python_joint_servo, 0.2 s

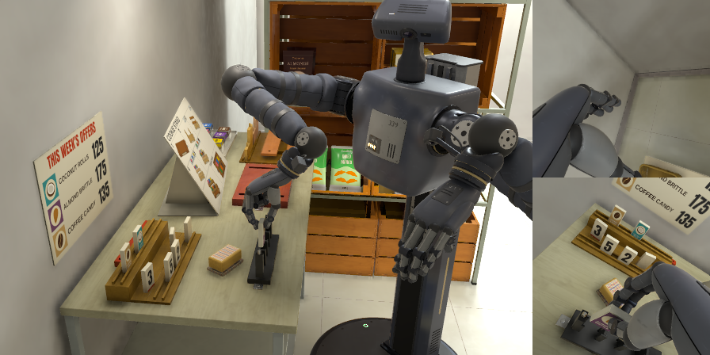R joints 104 12 -103 110 -112 99 -39, 492 -11 139, 11 11 -99, 76 -65 1, 7, tips 15 36 124, 24 57 125, 6 57 124, -10 42 56, -22 42 51. L joints 32 72 7 115 74 -99 22, 453 428 267, 0 0 -100, -100 0 0, 96, tips 15 12 123, 21 -106 124, 4 -106 125, -13 -107 122, -28 -104 102. Torso joints 649. Camera 1085 906 752, -50 -76 -41, -83 55 0
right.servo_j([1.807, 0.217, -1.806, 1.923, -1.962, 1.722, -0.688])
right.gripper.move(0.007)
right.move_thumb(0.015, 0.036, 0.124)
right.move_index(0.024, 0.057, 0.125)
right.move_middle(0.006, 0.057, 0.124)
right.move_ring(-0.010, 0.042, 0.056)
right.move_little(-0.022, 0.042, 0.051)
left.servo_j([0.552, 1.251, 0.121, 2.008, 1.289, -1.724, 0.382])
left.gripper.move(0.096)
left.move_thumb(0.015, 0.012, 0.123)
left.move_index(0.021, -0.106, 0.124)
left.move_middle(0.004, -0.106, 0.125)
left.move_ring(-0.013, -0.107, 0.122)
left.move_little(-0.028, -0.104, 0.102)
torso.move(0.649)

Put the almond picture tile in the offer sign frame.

right.servo_j([1.780, 0.205, -1.835, 1.920, -1.996, 1.714, -0.659])
right.gripper.move(0.000)
right.move_thumb(0.017, 0.048, 0.120)
right.move_index(0.023, 0.051, 0.123)
right.move_middle(0.006, 0.053, 0.123)
right.move_little(-0.021, 0.041, 0.051)
left.servo_j([0.553, 1.251, 0.121, 2.010, 1.290, -1.724, 0.383])
